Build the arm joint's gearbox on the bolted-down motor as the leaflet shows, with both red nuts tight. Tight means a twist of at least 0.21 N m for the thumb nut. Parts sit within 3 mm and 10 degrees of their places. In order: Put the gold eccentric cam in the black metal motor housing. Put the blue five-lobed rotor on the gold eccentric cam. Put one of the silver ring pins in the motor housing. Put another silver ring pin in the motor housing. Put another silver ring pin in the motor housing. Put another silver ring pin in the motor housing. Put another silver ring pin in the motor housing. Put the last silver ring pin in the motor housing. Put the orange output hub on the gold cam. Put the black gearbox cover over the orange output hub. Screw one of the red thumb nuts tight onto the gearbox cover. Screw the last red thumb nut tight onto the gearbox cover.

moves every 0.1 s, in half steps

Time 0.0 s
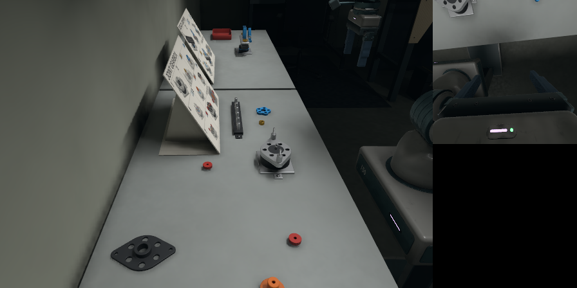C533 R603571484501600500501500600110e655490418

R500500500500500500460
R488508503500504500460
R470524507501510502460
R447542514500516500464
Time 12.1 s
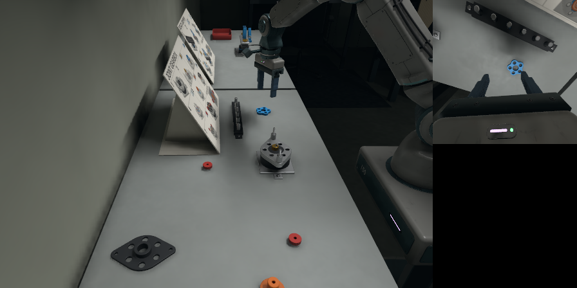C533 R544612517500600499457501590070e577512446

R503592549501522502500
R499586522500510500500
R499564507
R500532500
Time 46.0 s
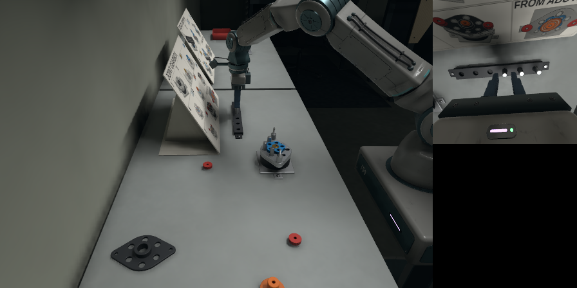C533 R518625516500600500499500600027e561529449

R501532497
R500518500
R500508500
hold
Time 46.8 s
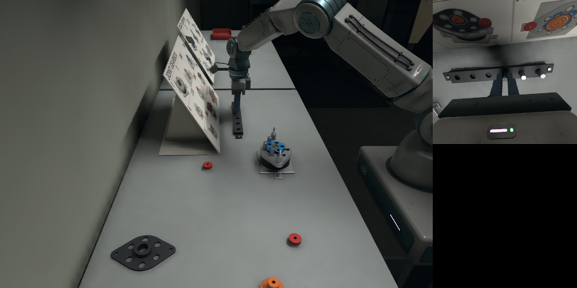C533 R517628516500600500500500600010e560531450

hold
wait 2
R500474500
R500446500
R500412496e514466478
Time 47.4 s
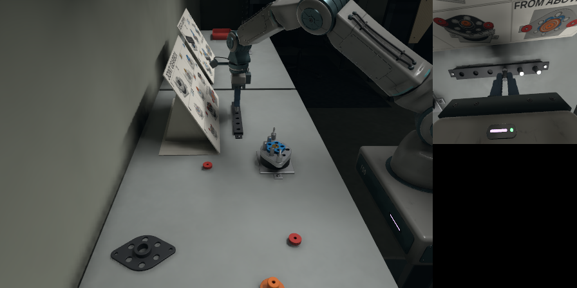C533 R518622516500600500500500600010e562529449

R505400487
R512402464
R523420436
R531450411499500498500
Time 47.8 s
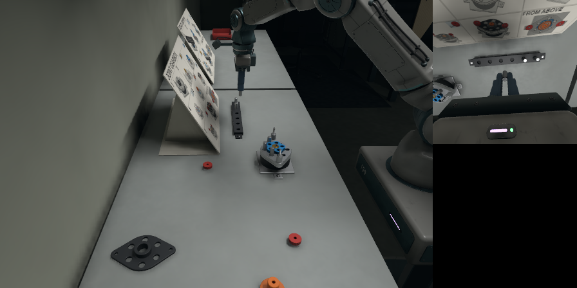C533 R521604507499600500500500600010e568517441

R535478395
R535496391
R538498392
R538498392e553454434
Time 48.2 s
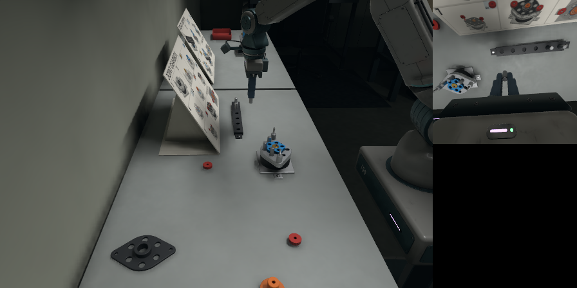C533 R528602486499600500500500600010e577505427

R539500389e555458437
R538500387
R537498390
R538498392
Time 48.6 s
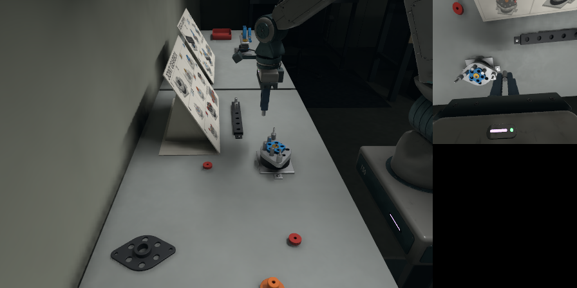C533 R536602463499600500500500600010e590497415

R538500392
R540500391
R536504393
R531522406
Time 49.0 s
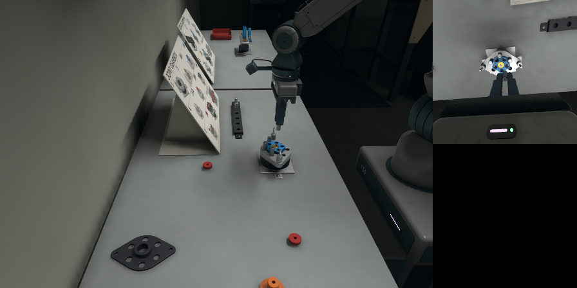C533 R544603442499600500500500600010e605491411

R525542426
R516552457
R508548483
R502530499500500500500
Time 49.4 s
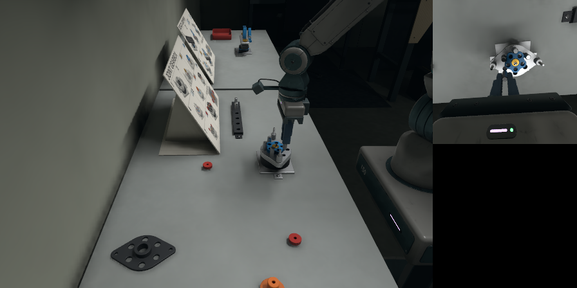C533 R547613434500600500500500600010e604491409

hold
hold
hold
hold
R499502498
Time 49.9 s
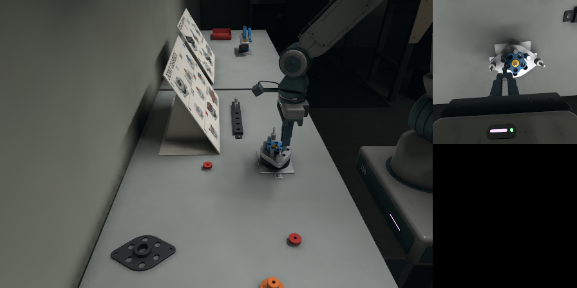C533 R547613434500600500500500600010e603492408

R497506499
R497510499
R498512501
R502512499
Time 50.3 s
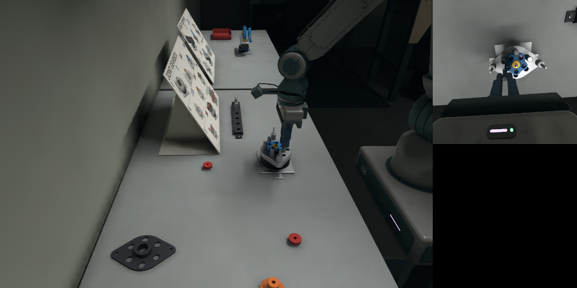C533 R546615434500600500500500600010e601492408

R502512499
R500510500
R498510501
R500510500
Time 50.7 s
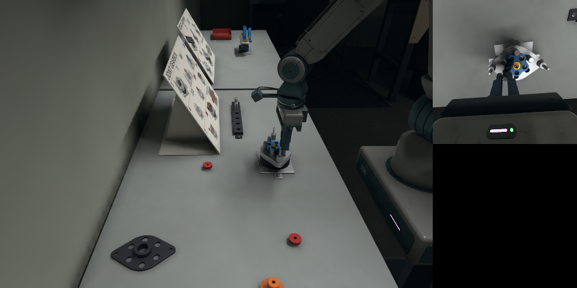C533 R546617434500600500500500600010e599493408

R500512500
R500512500
R500512500
R500508500
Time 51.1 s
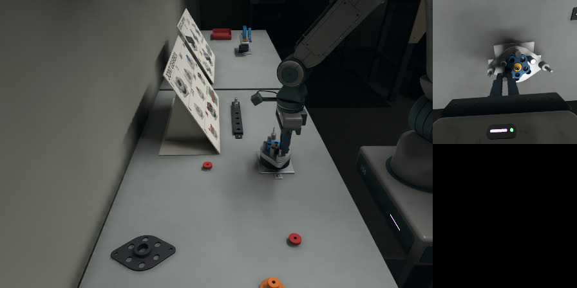C533 R546620434500600500500500600010e597494408

hold
hold
R500500500
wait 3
R500500500500500500510
hold
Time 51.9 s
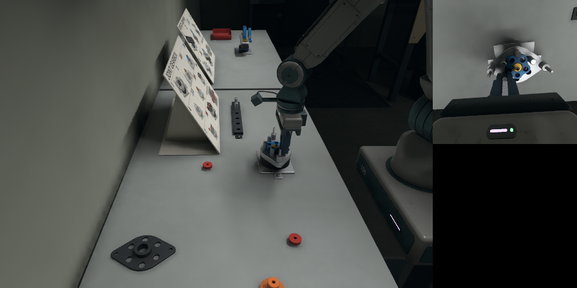C533 R546620434500600500500500600016e597494408

hold
hold
R500492500
R500470500
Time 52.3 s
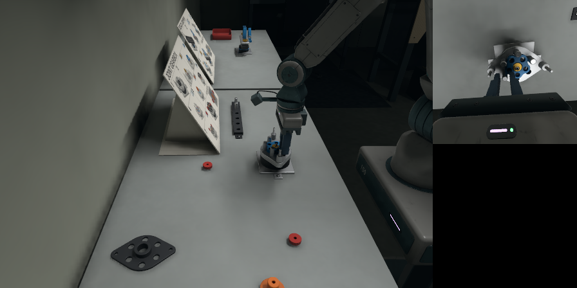C533 R546619434500600500500500600020e597494408

R498450510
R490440536500500500500
R480448562499500498507
R471470589
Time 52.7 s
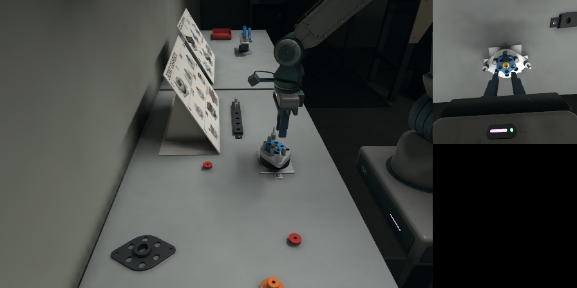C533 R544608442500600500500500600027e603492410

R468492603
R466502611
R466502611
R467500608
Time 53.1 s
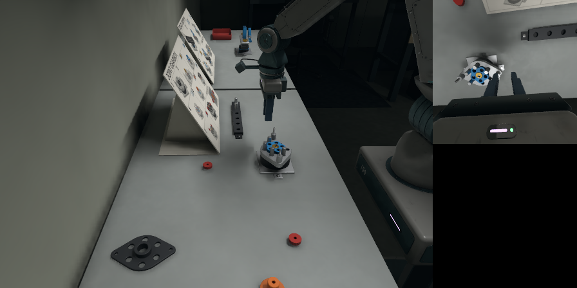C533 R537608464501600499500501600027e591497416

R467500608
R467500610
R467502610501500502500e444542550
R467502608
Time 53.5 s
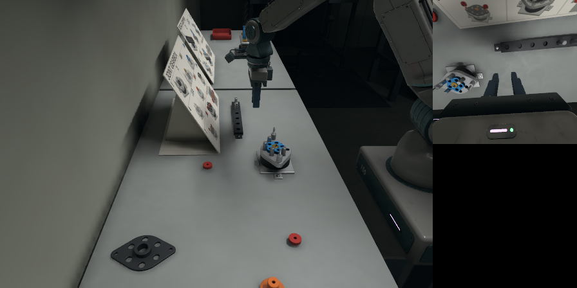C533 R530608486501600499500501600027e579504426

R467500608
R467500610
R467502610
R467506608
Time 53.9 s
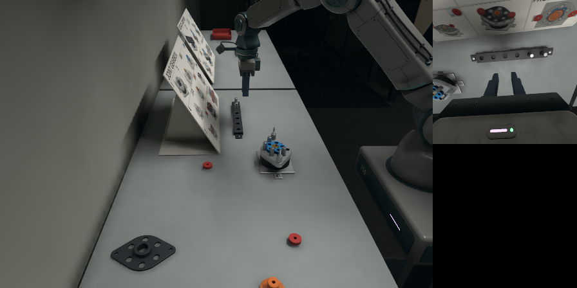C533 R523608508501600500499500600027e570515439

R468518603
R472542592
R478560572
R487560539
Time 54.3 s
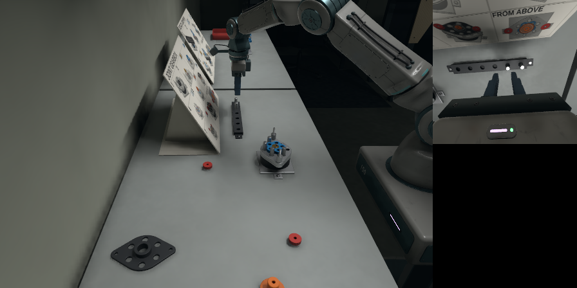C533 R518617525501600499499501600027e564530454

R494544516
R499522503
R500508500
hold
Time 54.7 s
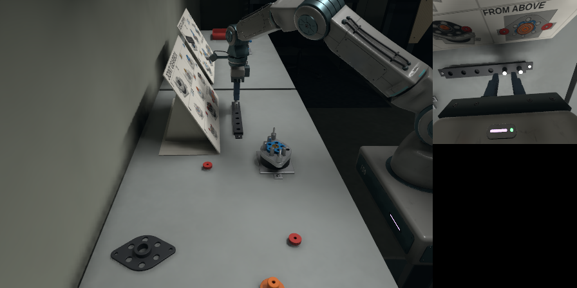C533 R517621526501600500499500600027e562534457

hold
hold
hold
R500516500
R502530499e491514500
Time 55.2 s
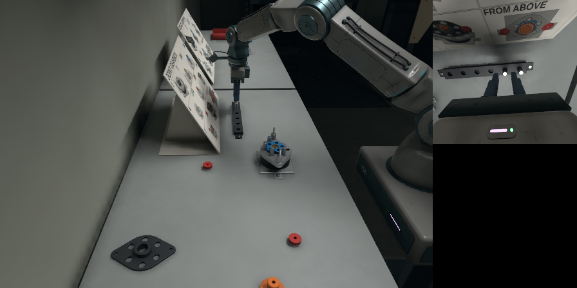C533 R517623526500600500499500600027e562534456

R503538501e489516501
R500532500e492514502
R500520500e496508502
R500510500
